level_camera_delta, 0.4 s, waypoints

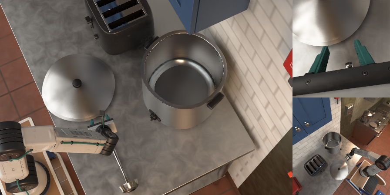R -243 1993 643, -22 73 65, 95 -1 32, 56. Camera 2069, -2 94 35, 100 2 0

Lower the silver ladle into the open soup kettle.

R537503445497491500500
